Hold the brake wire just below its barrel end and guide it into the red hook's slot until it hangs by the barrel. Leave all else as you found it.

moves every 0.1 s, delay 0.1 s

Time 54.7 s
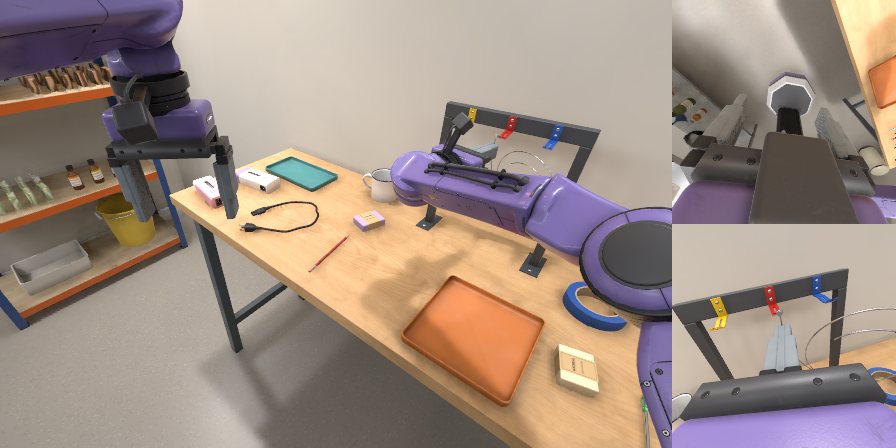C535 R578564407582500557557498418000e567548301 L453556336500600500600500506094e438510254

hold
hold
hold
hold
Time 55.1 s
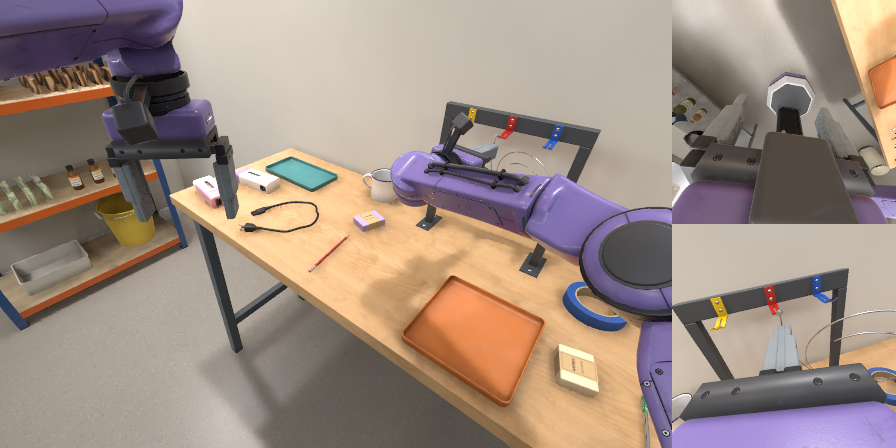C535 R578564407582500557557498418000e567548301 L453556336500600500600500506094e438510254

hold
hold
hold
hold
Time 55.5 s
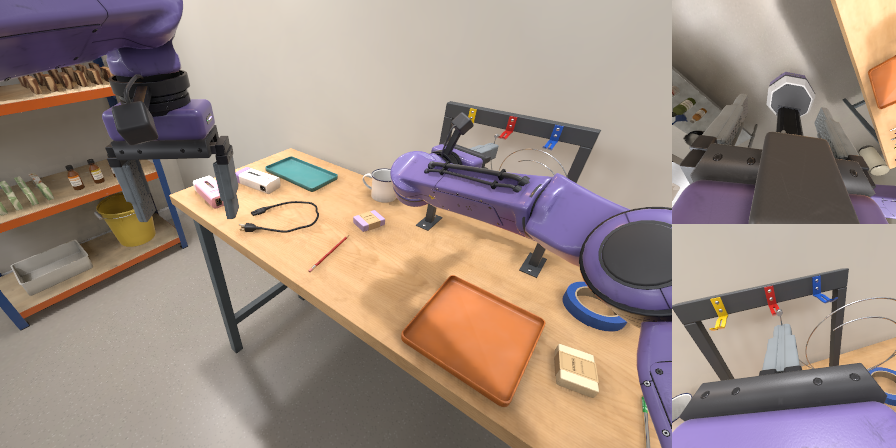C535 R578564407582500557557498418000e567548301 L453556336500600500600500506094e438510254

hold
hold
R504500504501500501500
R508499507
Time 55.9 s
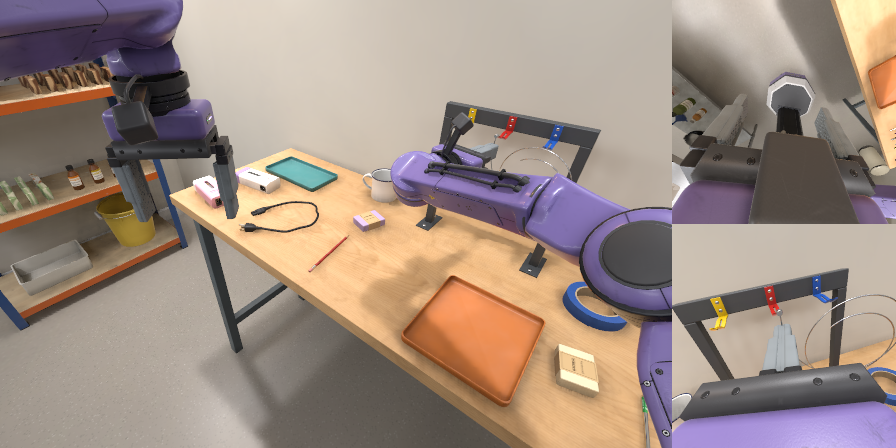C535 R578564407582500557557498418000e567548301 L453556336500600500600500506094e438510254

R510500509501500501500
R510500509
R508500508
R506501507
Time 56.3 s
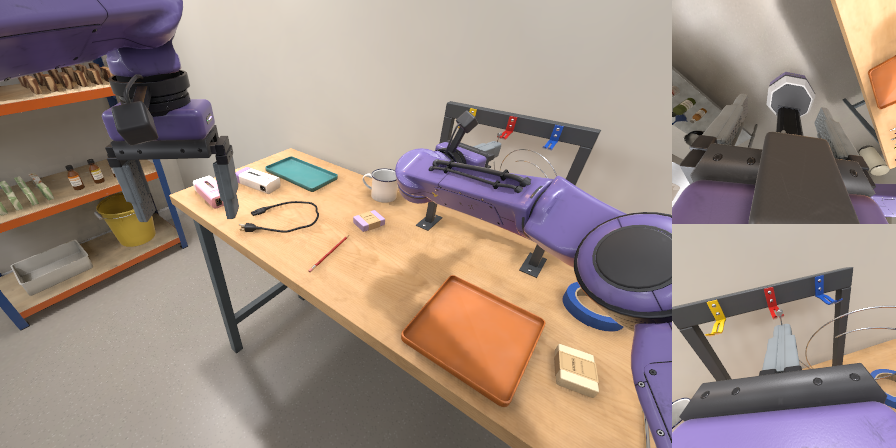C535 R581564410582500557557499418000e567551303 L453556336500600500600500506094e438510254

R505502507
R505502506
R505502506
R505503505
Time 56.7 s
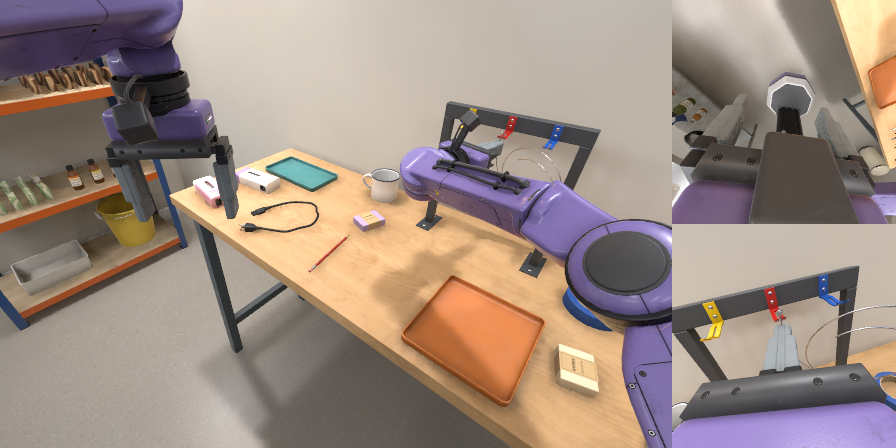C535 R583564413582500557557499418000e567553304 L453556336500600500600500506094e438510254

R504504505
R504504504
R502504504
R502504502
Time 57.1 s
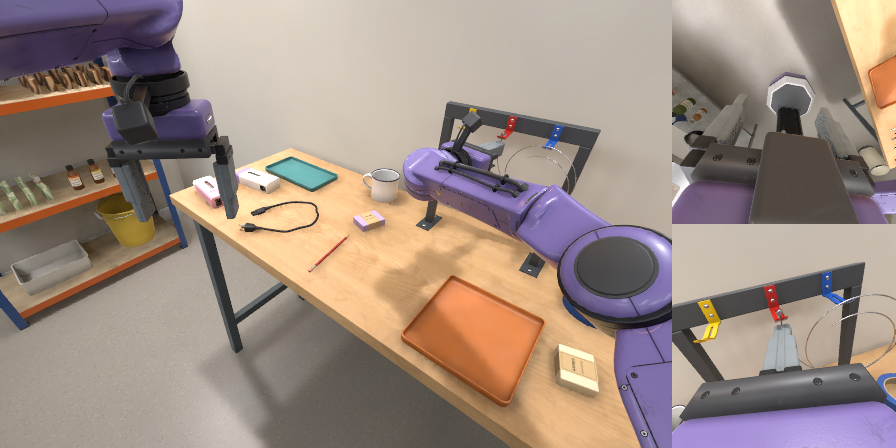C535 R584566414582500557557499418000e566555304 L453556336500600500600500506094e438510254

hold
hold
R500500500
hold
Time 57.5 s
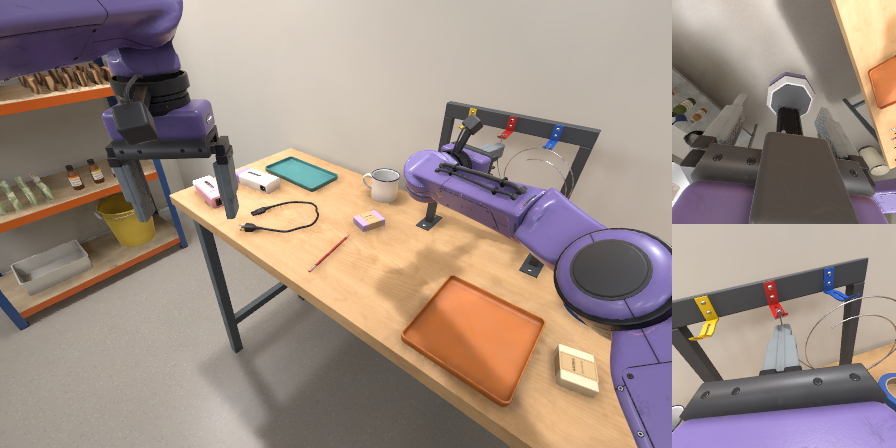C535 R585567415582500557557500418000e566556305 L453556336500600500600500506094e438510254

hold
hold
hold
hold
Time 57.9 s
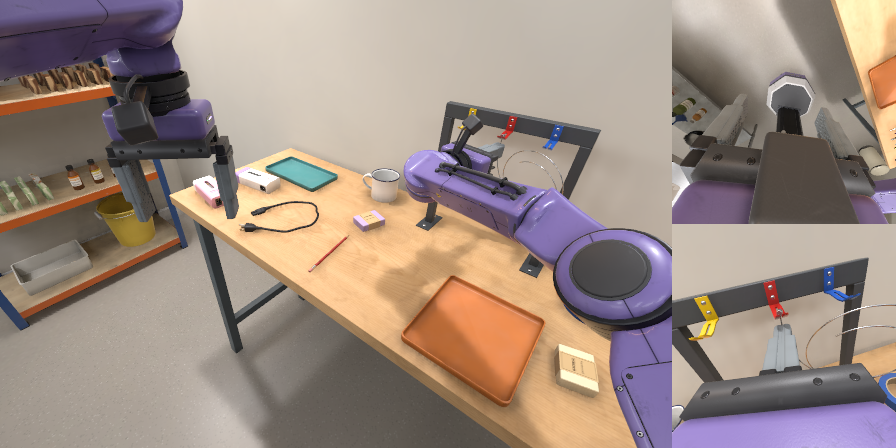C535 R585567415582500557557500418000e566556305 L453556336500600500600500506094e438510254

hold
hold
hold
hold
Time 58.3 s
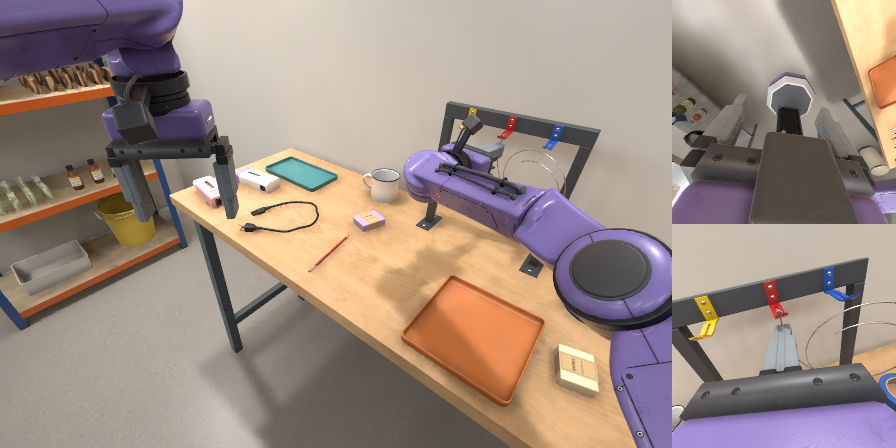C535 R585567415582500557557499418000e566556305 L453556336500600500600500506094e438510254

hold
hold
hold
hold
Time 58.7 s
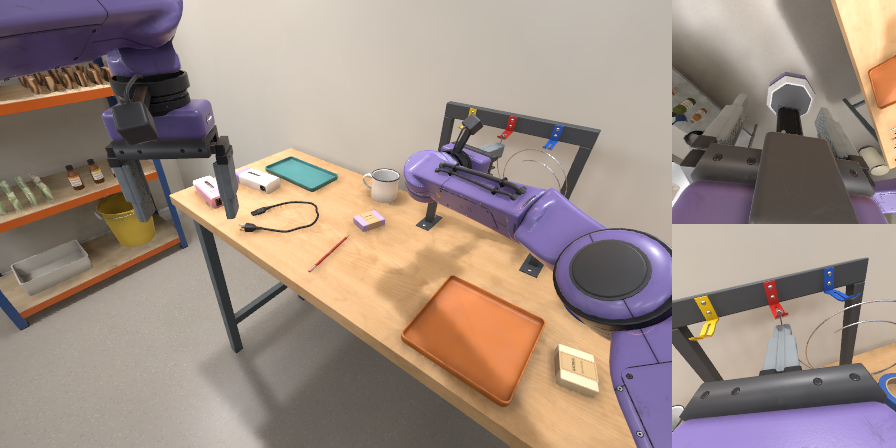C535 R585567415582500557557500418000e566556305 L453556336500600500600500506094e438510254

hold
hold
hold
R500500500502500502500
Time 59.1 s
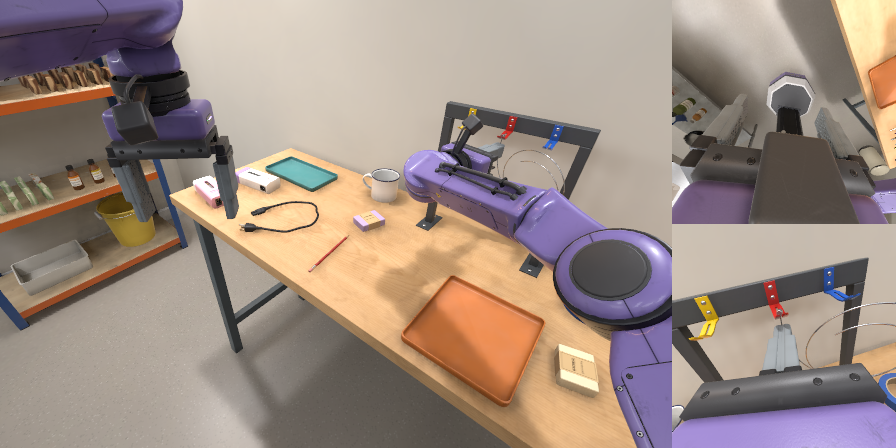C535 R585567415582500557557500418000e566556305 L453556336500600500600500506094e438510254

R500500501505500504500
R499500502509500506500
R498499503512500508500
R498499504514500510500
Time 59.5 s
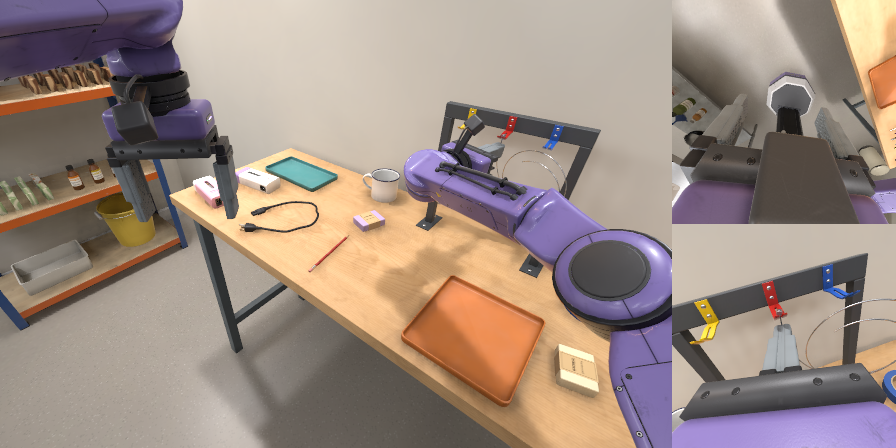C535 R585567415582500557557508418000e566557305 L453556336500600500600500506094e438510254

R498499505516500511500
R498498504517500511500
R498498504517500511500
R498498503515500511500
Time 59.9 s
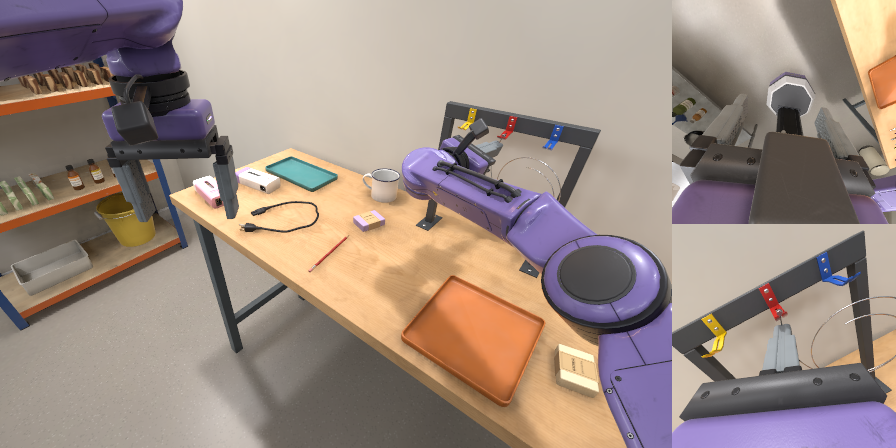C535 R584566417582500557554530422000e564559306 L453556336500600500600500506094e438510254

R498498503513500510500
R498499502510500507500
R499499501508500505500
hold
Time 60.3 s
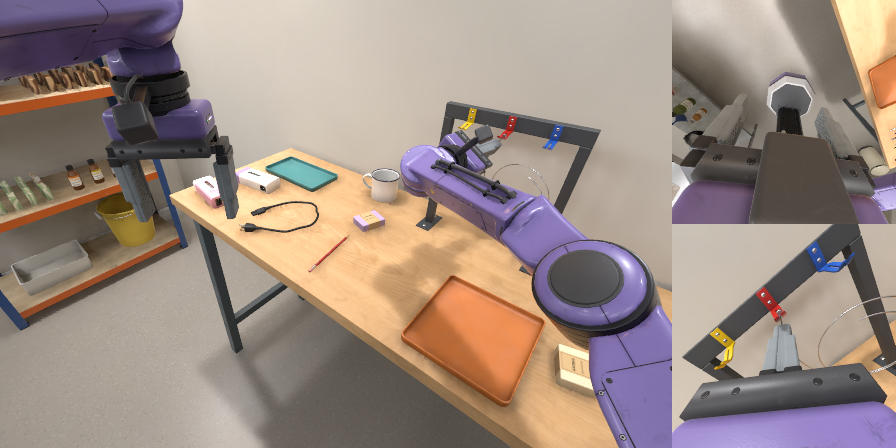C535 R583566418582500557550547427000e562561306 L453556336500600500600500506094e438510254

hold
hold
hold
hold
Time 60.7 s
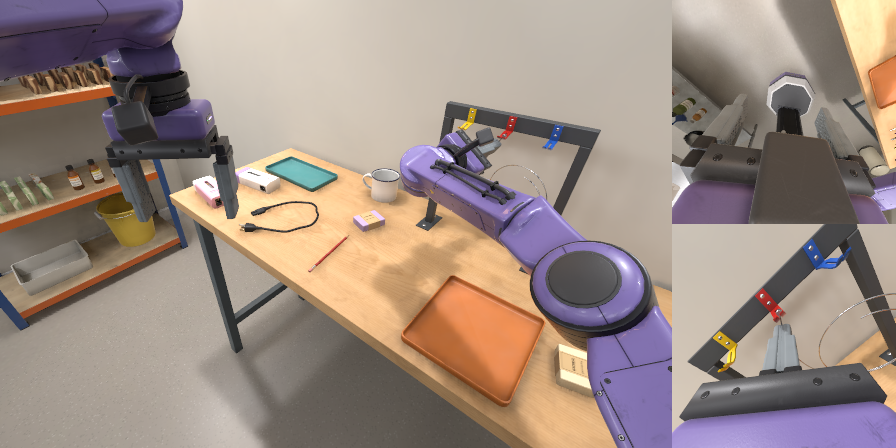C535 R583566418582500557549550429000e563561306 L453556336500600500600500506094e438510254

hold
hold
hold
hold
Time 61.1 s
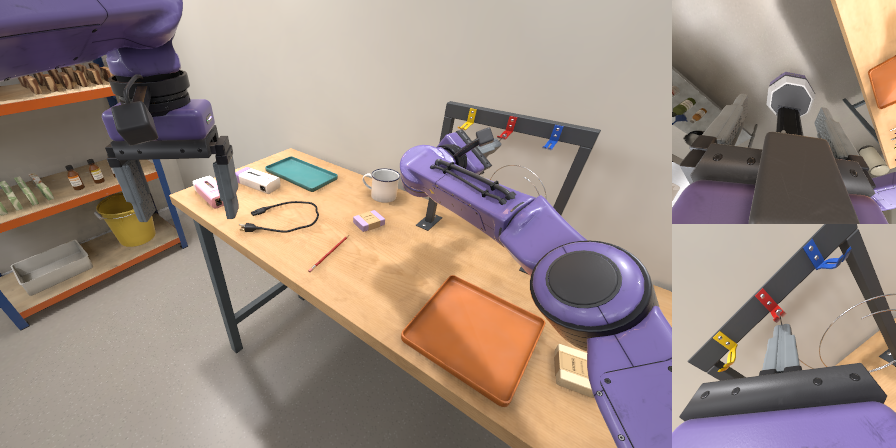C535 R583566418582500557549550429000e563561306 L453556336500600500600500506094e438510254

hold
hold
hold
hold
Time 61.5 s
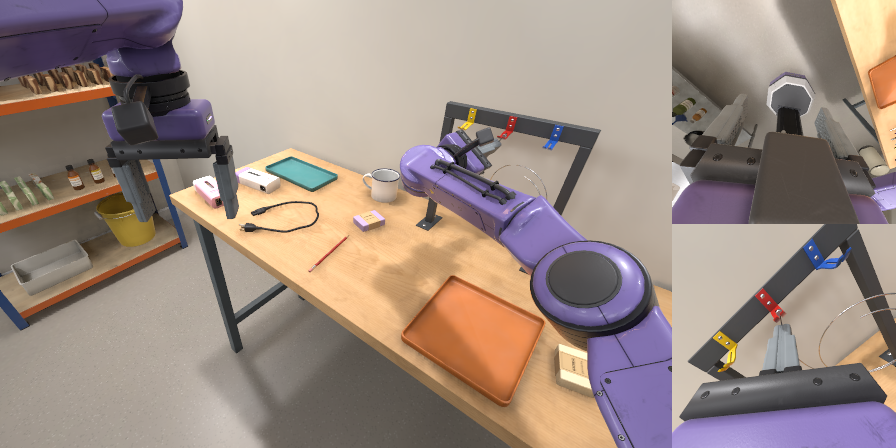C535 R583566418582500557549550429000e563561306 L453556336500600500600500506094e438510254

hold
R499500500500500500513
hold
hold
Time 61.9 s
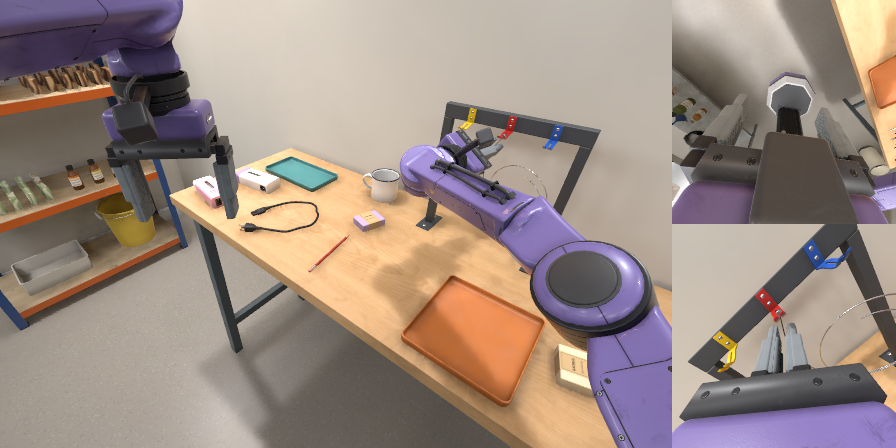C535 R583566418582500557549550429013e562561306 L453556336500600500600500506094e438510254

R500500500
hold
hold
hold
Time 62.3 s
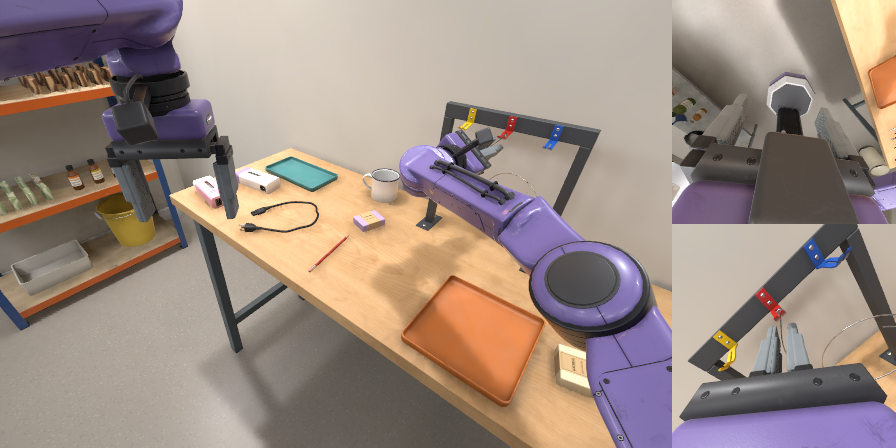C535 R583566418582500557549550429013e562561306 L453556336500600500600500506094e438510254

hold
hold
hold
hold
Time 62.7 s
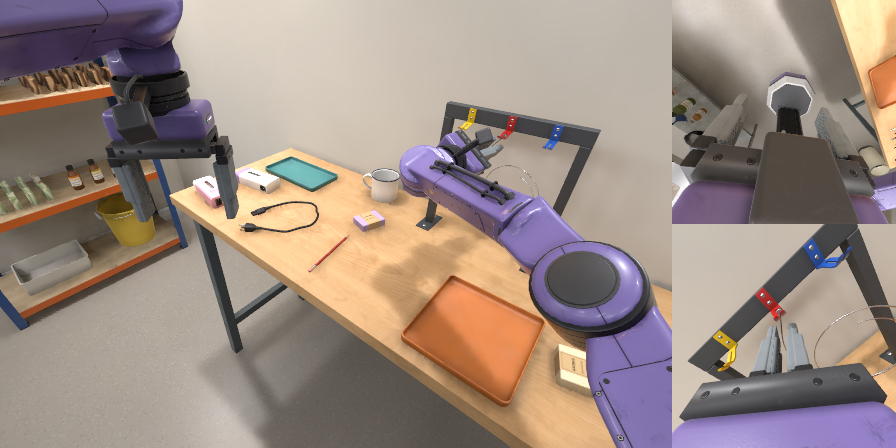C535 R583566418582500557549550429013e562561306 L453556336500600500600500506094e438510254

hold
hold
hold
hold
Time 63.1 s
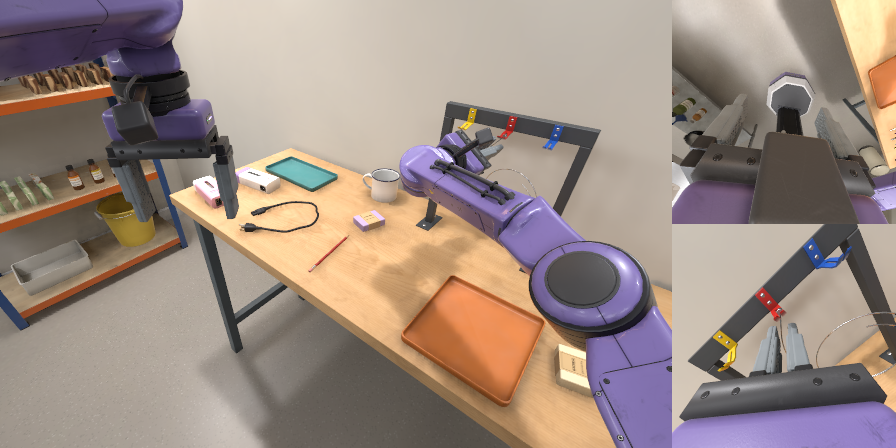C535 R583566418582500557549550429013e562561306 L453556336500600500600500506094e438510254

hold
hold
hold
hold
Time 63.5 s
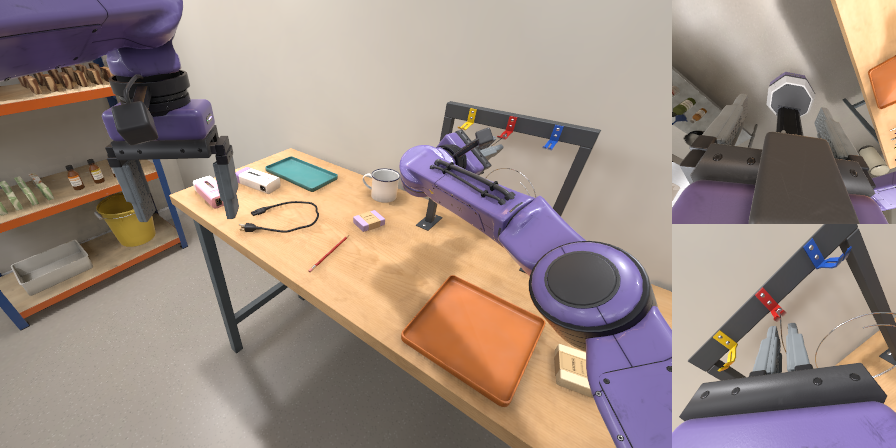C535 R583566418582500557549550429013e562561306 L453556336500600500600500506094e438510254

hold
hold
hold
hold
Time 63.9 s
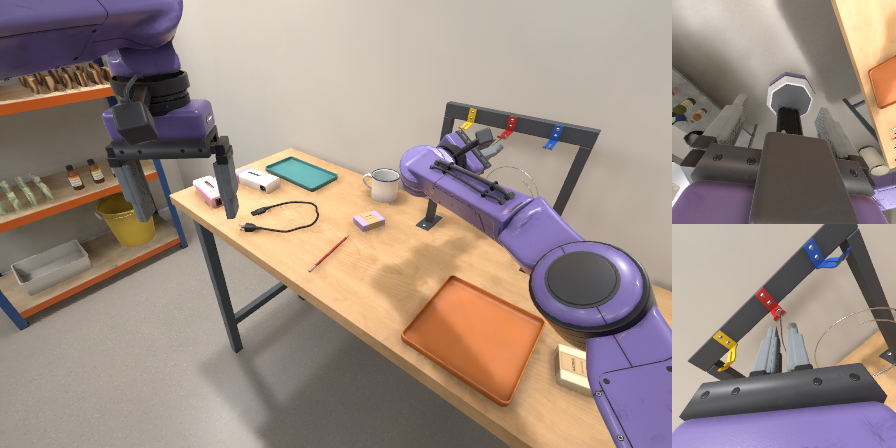C535 R583566418582500557549550429013e562561306 L453556336500600500600500506094e438510254

hold
hold
hold
hold
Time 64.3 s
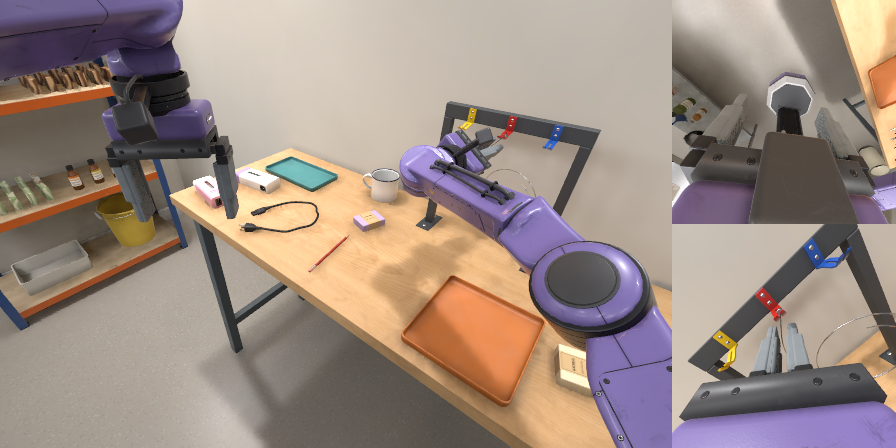C535 R583566418582500557549550429013e562561306 L453556336500600500600500506094e438510254

hold
hold
hold
hold
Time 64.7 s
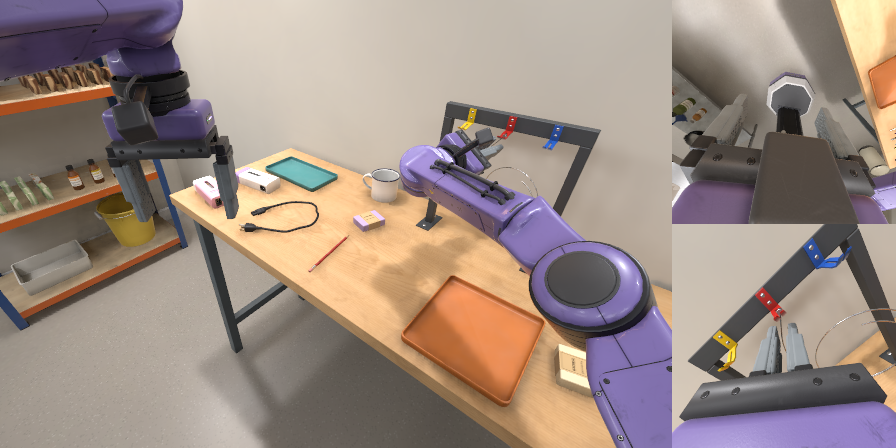C535 R583566418582500557549550429013e562561306 L453556336500600500600500506094e438510254

hold
hold
R498500499
R496500497
R492499494
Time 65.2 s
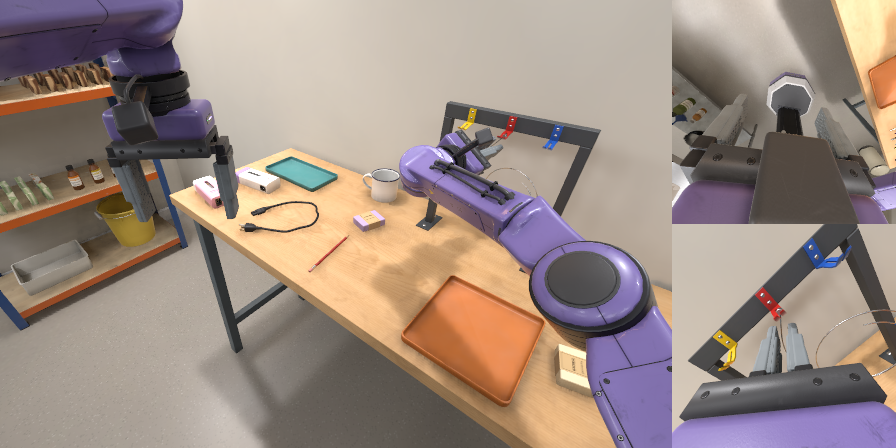C535 R582566418582500557550550429013e562561306 L453556336500600500600500506094e438510254

R489499492
R484500488
R480500485500500500527
R474500482
